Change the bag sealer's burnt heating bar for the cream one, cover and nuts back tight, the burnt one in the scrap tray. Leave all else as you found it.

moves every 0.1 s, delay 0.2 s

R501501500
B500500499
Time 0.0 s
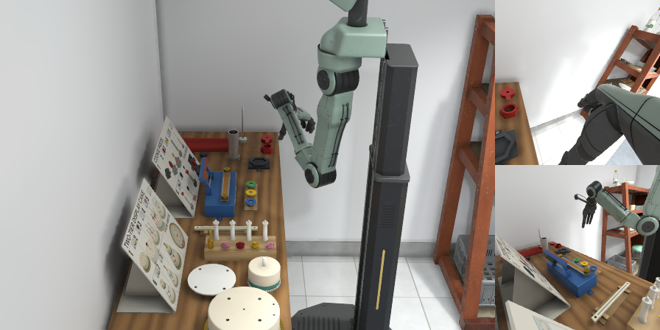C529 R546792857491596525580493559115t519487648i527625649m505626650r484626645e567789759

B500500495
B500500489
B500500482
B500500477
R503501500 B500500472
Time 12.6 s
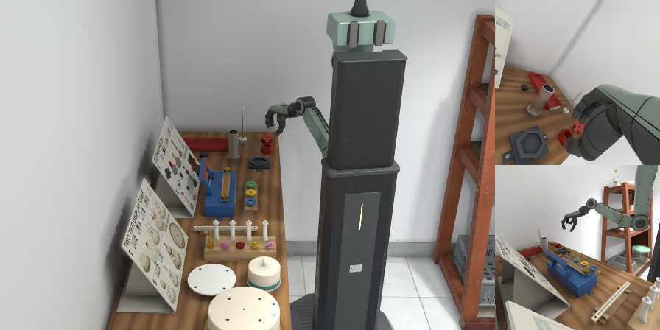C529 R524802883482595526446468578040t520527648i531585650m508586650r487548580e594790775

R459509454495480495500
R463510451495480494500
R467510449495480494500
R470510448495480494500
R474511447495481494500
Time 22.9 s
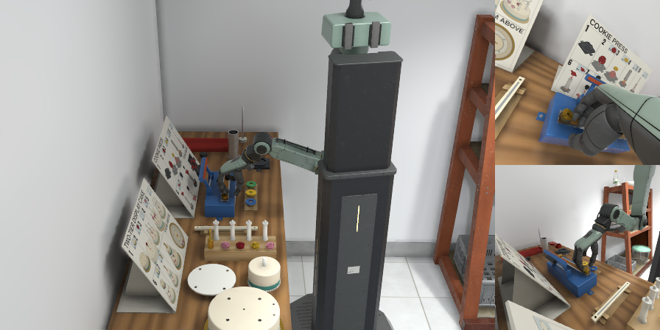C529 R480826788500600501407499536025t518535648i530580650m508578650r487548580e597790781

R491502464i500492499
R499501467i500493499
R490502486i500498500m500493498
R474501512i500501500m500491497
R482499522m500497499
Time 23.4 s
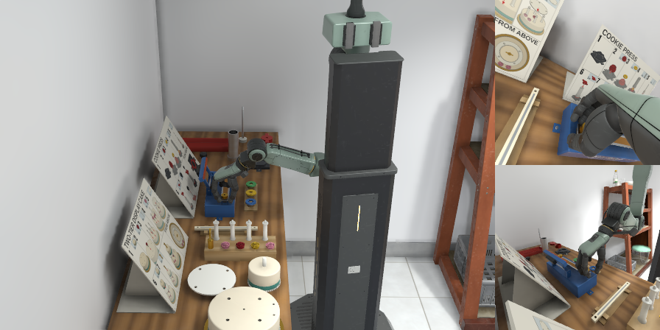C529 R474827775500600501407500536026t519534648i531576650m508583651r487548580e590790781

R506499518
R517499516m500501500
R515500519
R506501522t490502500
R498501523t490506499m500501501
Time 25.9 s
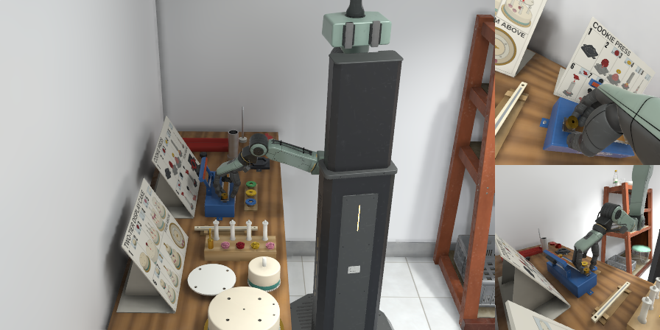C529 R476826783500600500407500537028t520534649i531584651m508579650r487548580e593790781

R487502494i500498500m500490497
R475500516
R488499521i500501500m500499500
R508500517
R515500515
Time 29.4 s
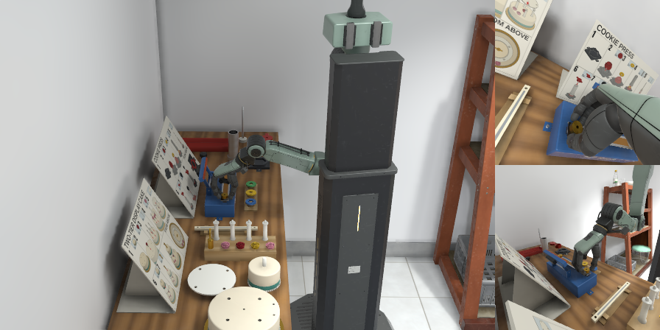C529 R474826782500600500407500536025t519534649i531577649m509579650r487548580e590790781

R505499503i500501500
R504499502
R502500502
R501501502
R501501502i499498500
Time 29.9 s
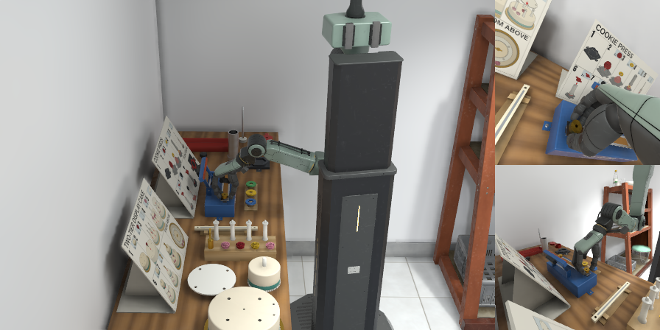C529 R474826783500600500407500536026t519534649i531579650m508578650r487548580e591790781

R502500501
hold
hold
R502501500
Rt500498500i500501499m500503500
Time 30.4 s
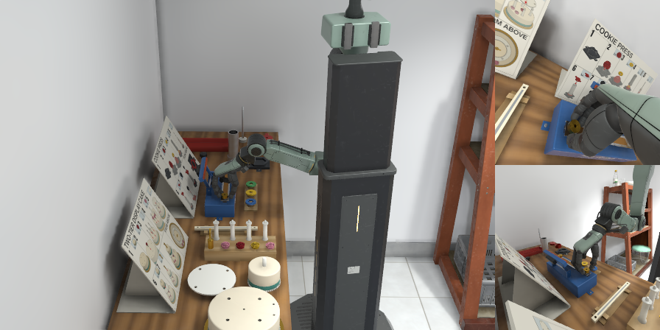C529 R474826784500600500407500536026t519534649i531579651m508578650r487548580e592790781

hold
Ri500501499
hold
hold
hold
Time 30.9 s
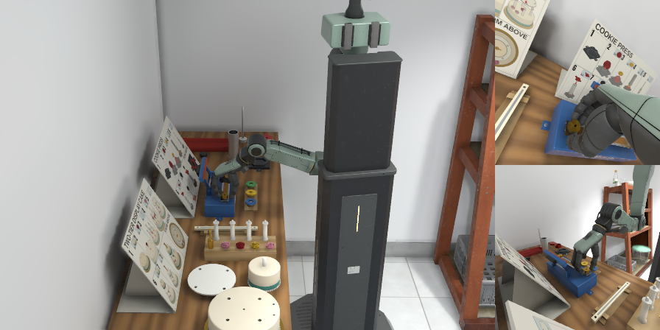C529 R475826784500600500407500536030t519532649i531581650m509581650r487548580e592790781

hold
hold
R500501499
R499502498
R498502497
hold
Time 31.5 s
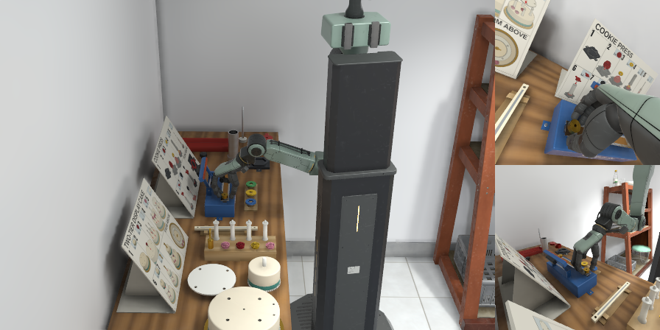C529 R474826784500600500407500536030t519532649i531581650m509581650r487548580e591790781

hold
hold
R501500501t500504500i500498500m500497500
R500499501t500506500i500497500m500495500
R500499501500497501500t500506500i500497501m500495500
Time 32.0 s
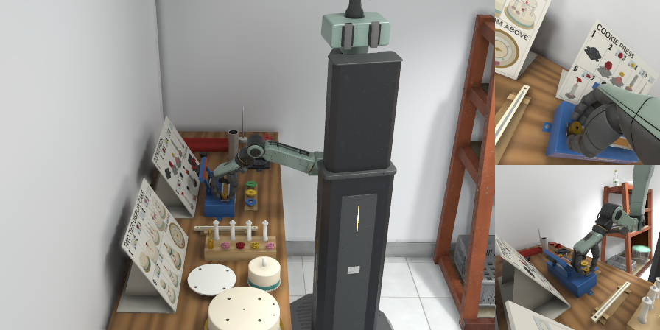C529 R473826783500600500407500536030t519532649i531581650m509581650r487548580e591790781

R501500500500493501500t500501500i500496501m500495500
R501500500500484500500t500500499i500495500
R501500500500475500500t501511497i499496498m499496498
R501499501500474500500t503528491i498490496m499490495r500501497
R501496501500481500500t505540484i498485494m499483492r500500496
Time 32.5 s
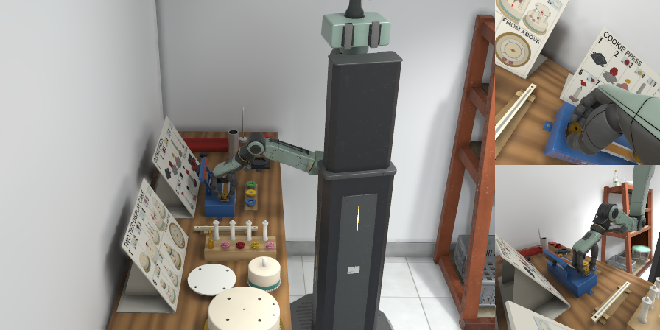C529 R473826783500600500402500518022t519534649i531575650m509575650r487548580e591790781

R500495500500489501500t505544480i498482493m499480491
R500497500t505542481r500500497
Rt504538483i497483494m499483492r500500497
Rt504534486i497485495m499485493r500500497
Rt503529488i497489496m500488494r500501497
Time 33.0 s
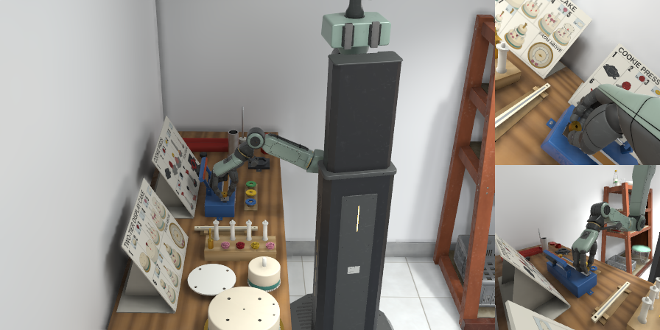C529 R474824783499600500400500493015t520539648i531573649m508573649r487548575e590790781

R500498500t502523492i498492497m500491496r500501497
R500494500500502500500t501519494i498493498m501493497r500501497
R500491505500503501500t501517495r500501497
R501489513500505504500t501518494i498491497
R502489523500506508500t501520494i498490497m500490496r500501498
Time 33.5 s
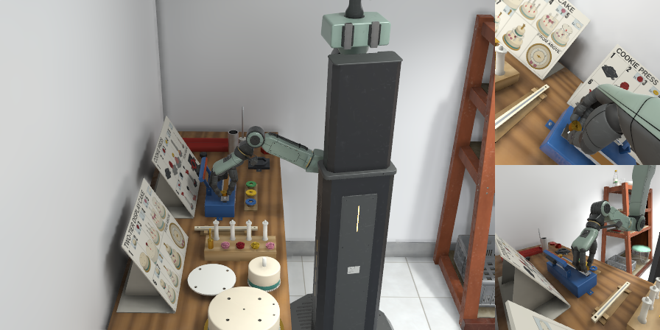C529 R473823783499600500400499494017t520539648i531575649m508575649r487549570e589790781

R503491531500507511500
R503494534501507513500t502523492i498489496m499489495r500502499
R503497533502507513500
R502498533503506513500t502522492
R502498533504506513500t502523492
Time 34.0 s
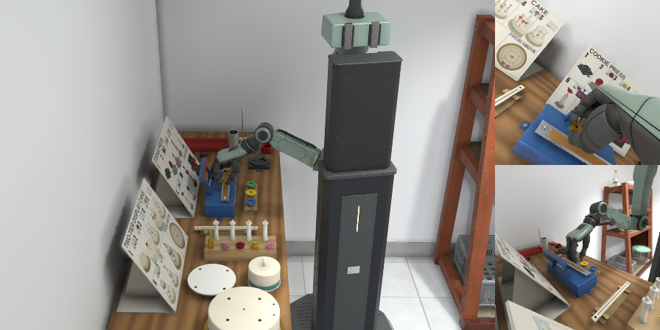C529 R473817798481598502402481506016t519539648i531575649m507575649r487552567e596790780

R502500536504506512500t502524491i498489496m500489495
R502501541505505511500t502525491i498488496m500488495
R501501546505505510500
R500502550505505507500i497488496
R499504553505505502500
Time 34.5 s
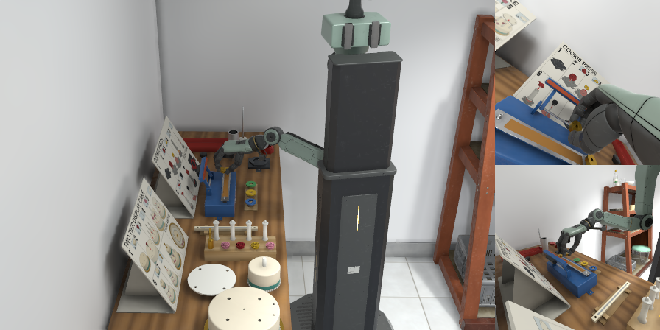C529 R472816819460591512410459514016t519539648i531574649m507574649r487552567e603789775

R498505553503505497500
R498506553501504493500
R498507551498504490500
R497509548496504488500
R497510544494505487500t503526491i498487496
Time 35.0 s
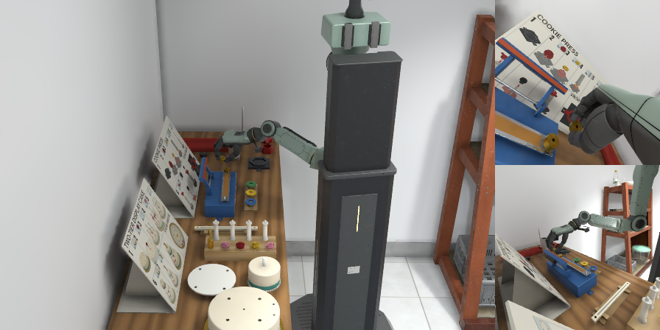C529 R470818848464591519410460519016t519539648i530575649m507574649r487552567e591790781

R497512541493506486500
R497515539492506487500
R498519538492507488500
R498524535493508490500t502524491i498488496m501488495
R499528528494508492500t502523492
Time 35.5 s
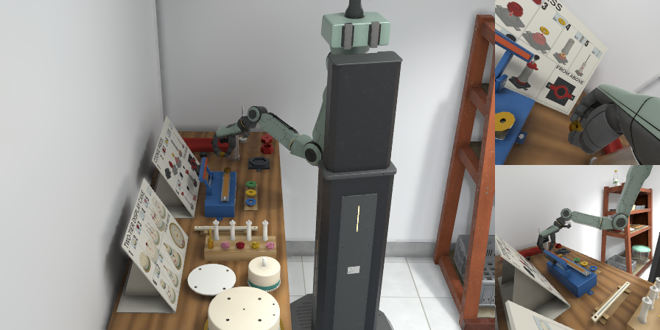C529 R469826872488599507406487532016t519540648i531575649m507574649r487552567e571787800

R500528518497507495500
R500525510499506498500t502522492i498489496m500489495
R501520503500505500500t502521492
R501514499501503500500t502521493
R502511498501502500500t502522492
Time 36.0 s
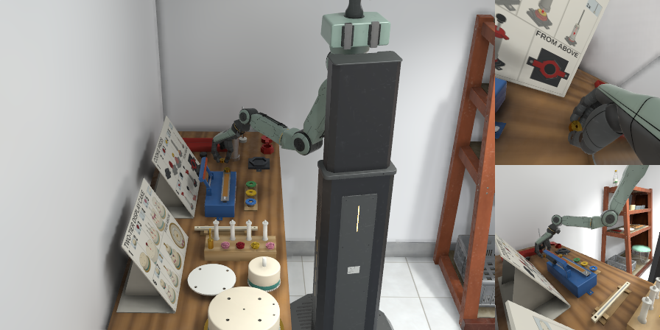C529 R469840883500600499411501545016t519539648i531574649m508575649r487552567e561781812

R501508500501502501500t501513496i498494498m500494497
R502505500t500501500i500499500m500499500
R502502500t500499500i500501500m500501500
R502501500500500500500
Ri500501500m500501500
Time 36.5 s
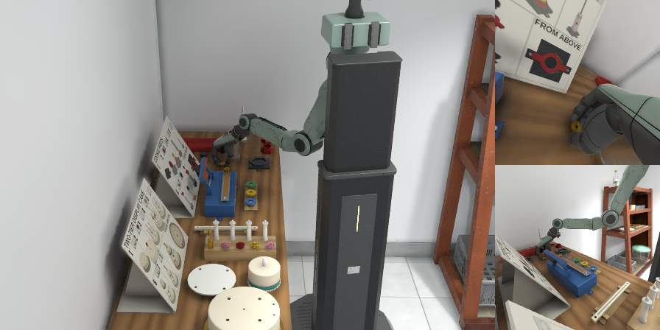C529 R468845883500600500412499548018t519538649i531575649m508576649r487552567e561781811

Rt500499500i500501500m500501500
Rt500495500i500504500m500504500
Rt501489500i499510500m500509500r500498505
Rt501484500i499513500m500512500r500496508
Rt501485500i499508500m500507500r500497508
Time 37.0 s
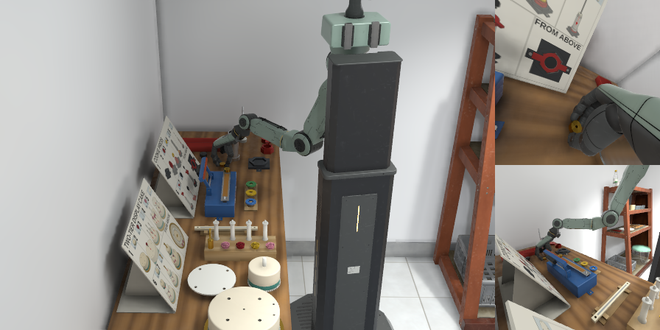C529 R469845883500600500412500548025t519535648i532579649m508579649r487552568e561781811

Rt501489500i500502500r500499506
Rr500500504
Rr500500503
Rt500506500i500499500m500498500
Rt501524497i499492499m500491498r500500498
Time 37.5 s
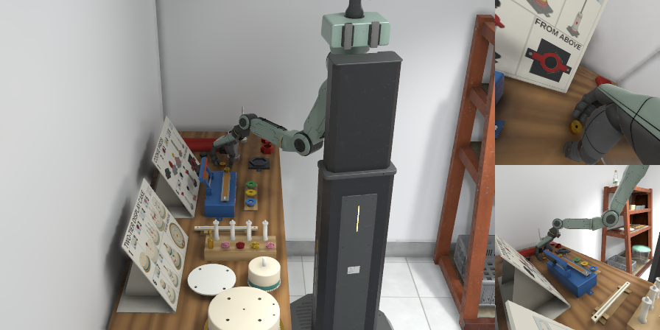C529 R469845883500600500412500548051t520518648i531588649m508588649r487549578e561781811

R501496500500503500500t503540490i498484497m499484495r500500496
R501491500500506500500t499499501i500502501m500503501r500500499
R501484497500511500500t498484503r500500503
R502479492500516500500t498486504i501505502m501505503
R504476481500519500500t500505500i500496500m500495500r500500501
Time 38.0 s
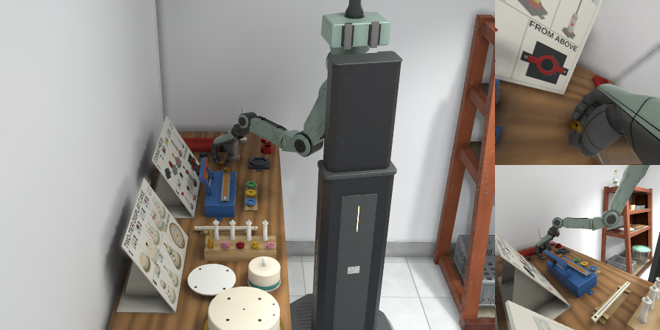C529 R469842883500600500416500554027t520536647i530583649m508582649r487548577e561782811

R506474468500521500500t500502500i500498500m500499500r500500501
R507476459500518500500t500501500i500497500m500498500
R507478455500513500500i500499500
R507481453500512499500m500499500
R507484451499512499500
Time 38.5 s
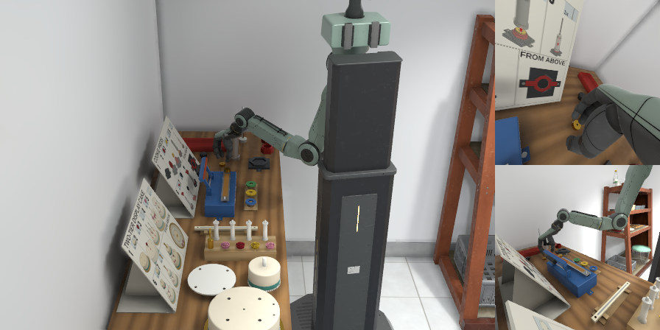C529 R471828867499600500439499579034t519530649i531583650m508584650r487548580e566786799

R506487453499514499500
R506491457499517499500
R505499466499516499500
R504506477499514499500
R503511488499512499500
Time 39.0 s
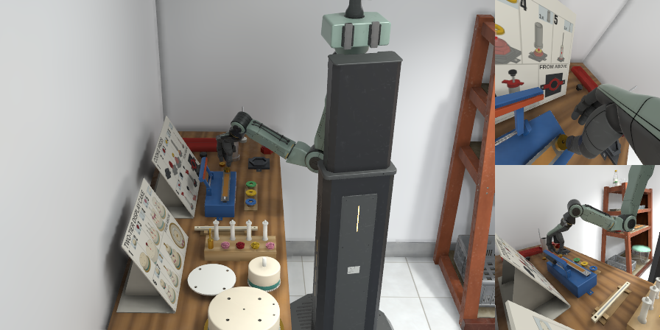C529 R474820843499600501464499593034t519530649i531583650m508583650r487548580e571788789

R501512496499509500500
R500511499499507500500
R501510500500506500500
R502506500500504500500
hold
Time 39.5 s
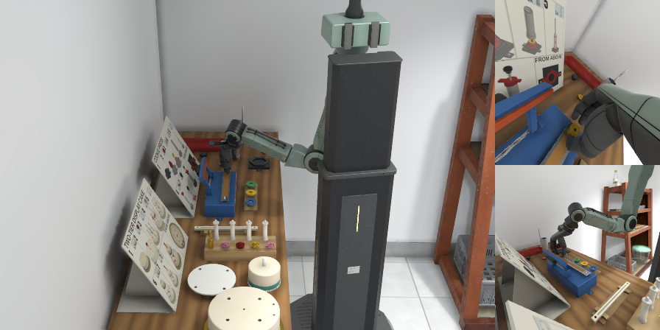C529 R474825838499600500482500598034t519530649i531583650m508583650r487548580e569788787

R502501500
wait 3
Rt500503500i500496500m500497500
Rt500505500i500494500m500495500
Rt500505500i500494500m500495500
Rt500505500i500494500m500494500
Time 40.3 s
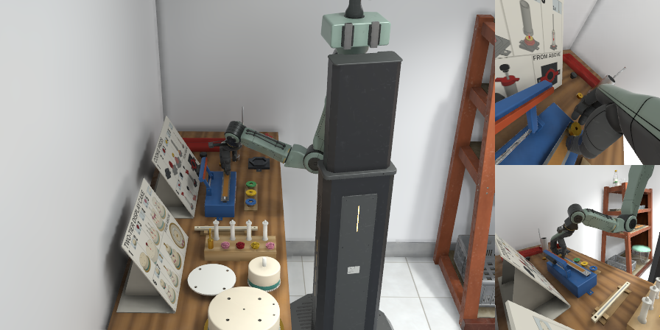C529 R474827838500600500485500599033t519530649i531582650m508582650r487548580e569788787

Rt500501499i500498499m500499499
Rt502516495i499492497m500493497r500500498
Rt503531489i498486495m499487494r500500496
Rt505544480i497479492m499481491
R501500501500500500500t507550474i496475490m499478489r500500496
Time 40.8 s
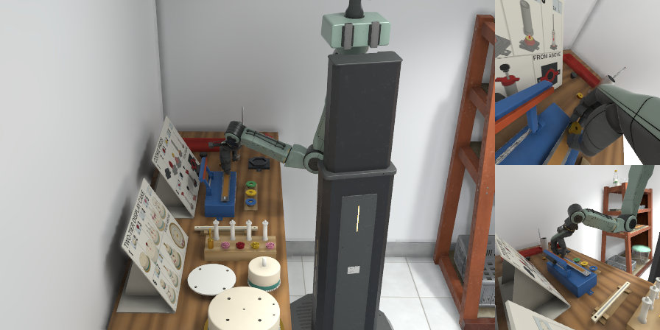C529 R474827838500600500485500599021t519535648i531574649m508575649r487549580e569788787

R501500501t507548475i496477490m499480489r500500497
R501500501500498500500t506546477m498479490r500500497
R500500501500490500500t505541481i496480492m497481492r500500497
R501500501500482500500t504535486i496484494m498485494r500501497
R501500501500474501500t503529490i496487496m499488495r500501497
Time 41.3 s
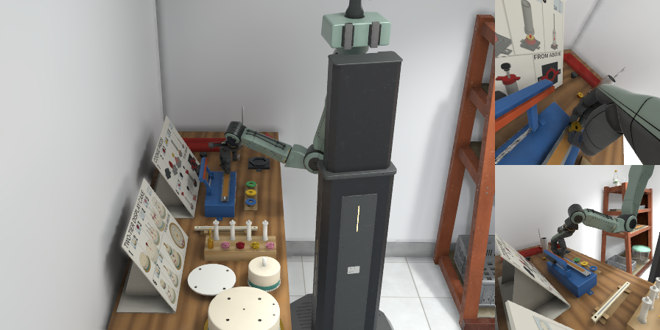C529 R474827838500600500483500599015t520538648i532572649m509573648r487549574e569788787

R501500501500468501500t501522493i497490497m500491496r500501497
R501500501500467500500t500518494i498492497m500493497r500501497
R500501501500468500500t499513496i499494498m500495498
R500500501500474501500t498512496m500496498r500502498
R501500501500480501500t499518494i498492497m501494497
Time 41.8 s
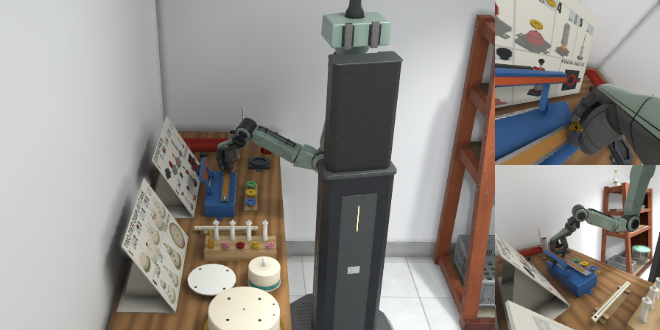C529 R475827838501600500438500579016t521538648i531573650m507573649r487550569e578789786

R501500501500488501500t500526491i498488496m500490496r500501500
Rt501530489i497486495m500488495
Rt501532488i497485495m500487494
R500500501t501531488
Rt501525491i498488496m500489495
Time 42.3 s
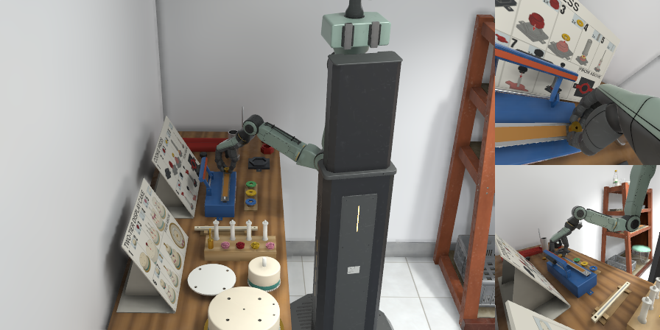C529 R475827838500600500417500556016t521538648i531573649m507573649r487552567e580790786

R500500501500502500500t500510497i499496498m500496498
R500500500500504500500t500500499i500501500m499500500
R500500493t500499500m500501500
R500500485i500501500m500501500
R499500477t501500500i500501500
R499501475t500499500i500502500m500496498
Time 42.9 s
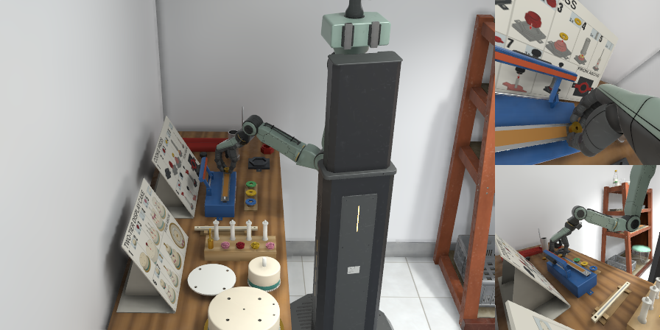C529 R474827837500600500419500559020t520536648i531574650m507576649r487552568e580790786

R490502495m500491497
R480502521m500491497
R489501525i500501500m500497499r500499501
R508501515i500502500m500502501r500498506
R518500511t499499500m500504501
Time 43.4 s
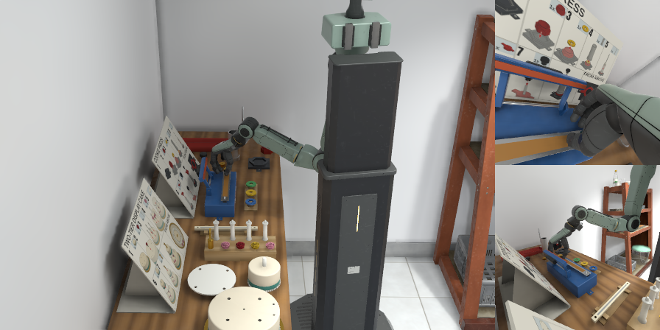C529 R468826834500600501419500559021t521535648i531576649m508574648r487552568e576789787

R519500515t494499500m500503501r500499506
R513501521t490500500r500499503
R507502524t488505499
R517501510t492509498
R532501491t497506499r500500501
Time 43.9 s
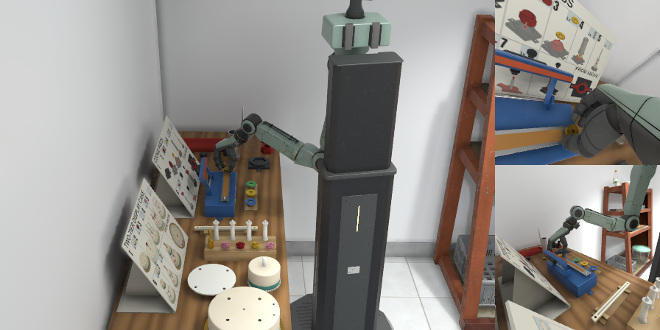C529 R474826842500600500419500559032t523526650i531577649m508577649r487549575e578789788

R521500483t502501500r500500502
R496500484m500501501r500500503
R480501482t503499500i500499500
R476501473t502499500
R485501468i500492499
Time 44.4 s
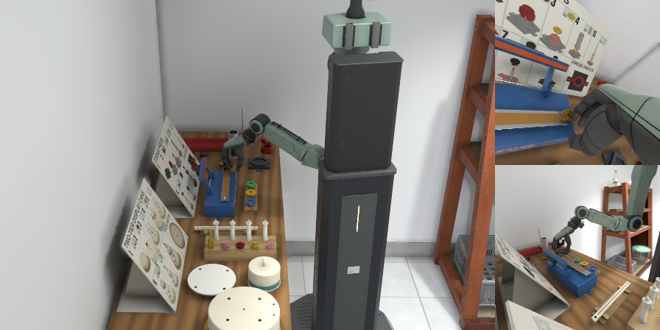C529 R481826841500600501420499560025t518535648i530581650m508577649r487549577e584790785

R492500470m501499499
R487501492i500499500m501493498
R478502519i500501500m500491497
R488500524m500497499
R510500516m499500500r500499501
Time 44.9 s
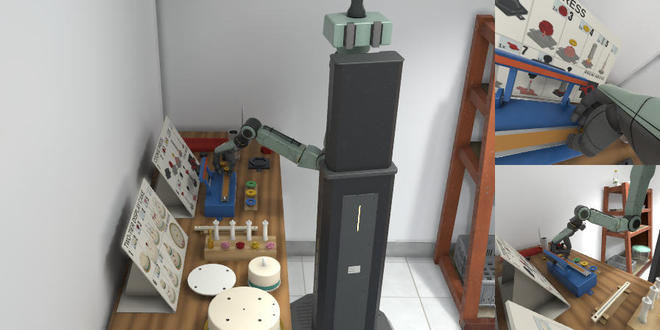C529 R472826831500600501419500559025t520534648i531576650m508580650r487549578e579790786

R521499513m500501500
R521499516r500500501
R512500521t491501500m500501500
R505501523t490506499
R516502508t494508499
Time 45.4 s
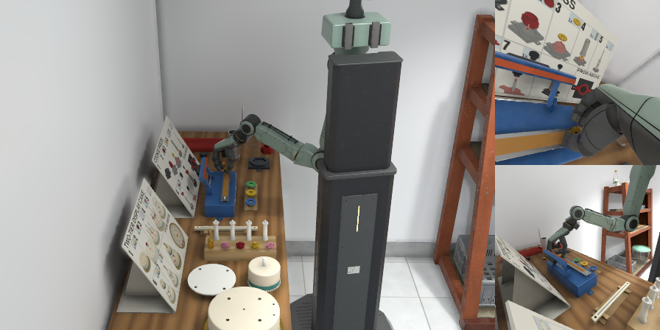C529 R473826840500600500419500559030t526529649i531578650m508577649r487548579e578789788

R532501490t498505499
R521499483t502501500
R496500485t503499500
R480502482
R475502473
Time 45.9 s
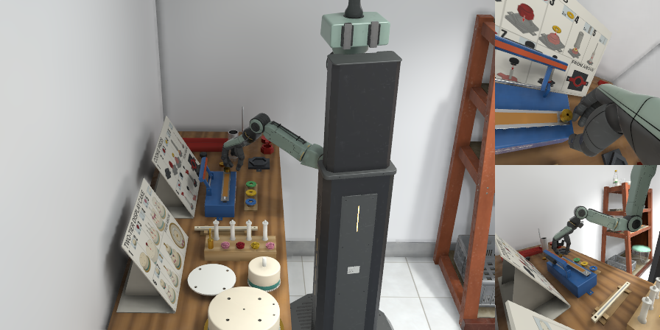C529 R482826842500600501419499559024t517535648i531580650m508578649r487549580e584790785

R483502467i501493498
R491500469i500494499
R486501491i500499500m501493499
R477501518i500501501m500490498
R487500523m500496499
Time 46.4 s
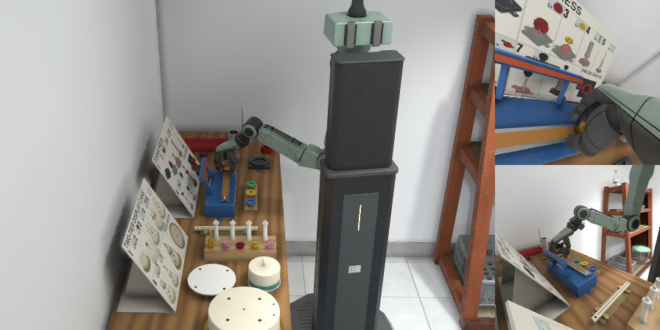C529 R474826831500600500419500559028t519534648i531577649m508586651r487549580e581790785

R509500515m500500499
R521499513m500502500
R523499517
R515500522t492500500
R507501524t489506499
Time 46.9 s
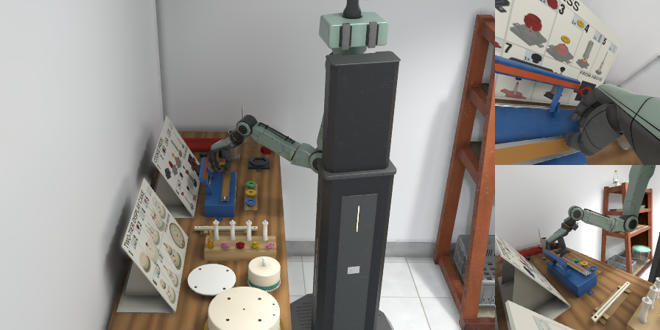C529 R470827838500600500419500559025t526534649i531578650m508578649r487549580e577789788

R516501508500500500500t494508499
R532501489t499504499
R529500485t502500500
hold
Rt502499500
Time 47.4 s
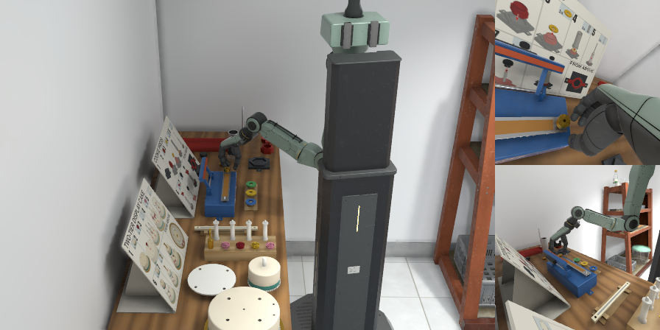C529 R480827844500600500419500559024t517535649i531578650m508578650r487549580e583790786

hold
Ri500499499
hold
R503499498
hold
